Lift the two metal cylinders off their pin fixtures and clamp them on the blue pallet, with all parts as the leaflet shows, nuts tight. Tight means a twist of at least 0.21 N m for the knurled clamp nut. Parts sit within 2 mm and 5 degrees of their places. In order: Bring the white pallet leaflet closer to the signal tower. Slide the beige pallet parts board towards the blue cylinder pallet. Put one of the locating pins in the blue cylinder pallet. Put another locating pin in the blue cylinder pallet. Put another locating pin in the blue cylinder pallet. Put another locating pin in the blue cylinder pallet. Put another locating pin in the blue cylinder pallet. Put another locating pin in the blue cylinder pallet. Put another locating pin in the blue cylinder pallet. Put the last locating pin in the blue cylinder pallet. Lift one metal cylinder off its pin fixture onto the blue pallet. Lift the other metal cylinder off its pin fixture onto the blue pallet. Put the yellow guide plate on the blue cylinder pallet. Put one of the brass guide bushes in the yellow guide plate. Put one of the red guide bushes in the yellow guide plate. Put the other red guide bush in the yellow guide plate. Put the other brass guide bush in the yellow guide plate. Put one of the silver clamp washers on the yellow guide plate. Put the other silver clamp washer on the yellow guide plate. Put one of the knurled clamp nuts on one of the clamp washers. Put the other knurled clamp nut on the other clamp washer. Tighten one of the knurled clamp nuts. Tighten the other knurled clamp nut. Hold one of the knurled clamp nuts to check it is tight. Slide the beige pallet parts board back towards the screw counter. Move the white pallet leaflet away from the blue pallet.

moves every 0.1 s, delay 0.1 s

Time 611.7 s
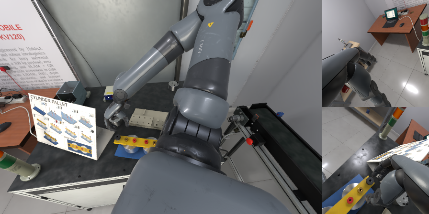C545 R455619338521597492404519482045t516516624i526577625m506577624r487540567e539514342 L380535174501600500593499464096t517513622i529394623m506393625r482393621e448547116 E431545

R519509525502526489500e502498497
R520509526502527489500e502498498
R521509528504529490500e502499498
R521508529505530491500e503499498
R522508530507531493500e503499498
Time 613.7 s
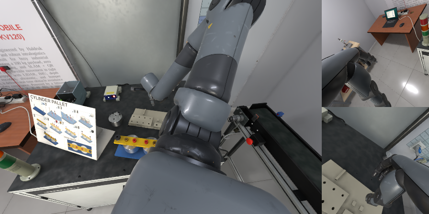C545 R494625391502600500515499599045t516516624i526577625m506577624r487540567e544512338 L380535174501600499593499464096t517513622i529394623m506393625r482393621e448547116 E431545

R503499503502503501500
hold
hold
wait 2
R502505494
R503512487499500500500
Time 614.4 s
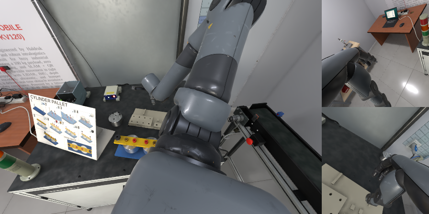C545 R494625393500600503519497598045t516516624i526577625m506577624r487540567e544512338 L380535174501600499593499464096t517513622i529394623m506393625r482393621e448547116 E431545

R504525481
R504537476499499500500
R505545474498499500500
R506546475
R505541479499500501500
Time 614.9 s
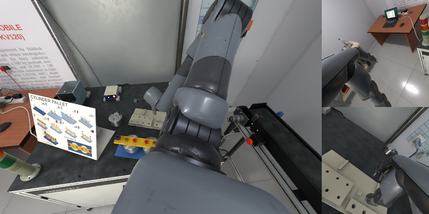C545 R497640382501600501518499598045t516516624i526577625m506577624r487540567e543520344 L380535174501600500593499464096t517513622i529394623m506393625r482393621e448547116 E431545

R503533485499500501500
R502524490
R501517495
R500509498
hold
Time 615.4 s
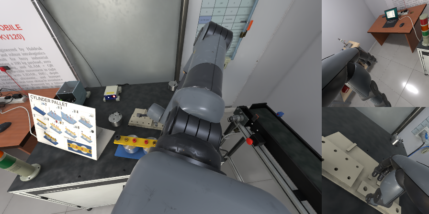C545 R498657375500600500518500598045t516516624i526577625m506577624r487540567e542534351 L380535174501600500593499464096t517513622i529394623m506393625r482393621e448547116 E431545

hold
hold
hold
R501506500
R501513500500501500500
R501515500
